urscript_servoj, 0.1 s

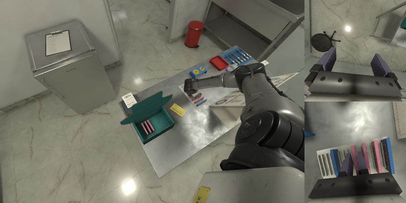R joints 7 66 -53 74 42 -63 139, 257 -658 38, -22 -47 -85, -90 43 0, 16. L joints 42 113 -40 131 -73 66 7, 321 452 507, 23 -14 -96, -31 -95 6, 94. Torso joints 604. Base. Head -54 62. Camera 198 -52 874, 28 -38 -88, -81 -59 0
servoj([0.1237, 1.1552, -0.9245, 1.2952, 0.7358, -1.1069, 2.4290]) # right
rq_move(212) # right
servoj([0.7260, 1.9636, -0.6975, 2.2931, -1.2809, 1.1551, 0.1290]) # left
rq_move(0) # left
set_torso([0.604])
set_base([0.000, 0.000, 0.0000])
set_head([-0.9398, 1.0741])

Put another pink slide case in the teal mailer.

servoj([0.1242, 1.1556, -0.9240, 1.2959, 0.7366, -1.1081, 2.4284]) # right
rq_move(255) # right
set_base([0.000, 0.000, -0.0001])
set_head([-0.9381, 1.0740])
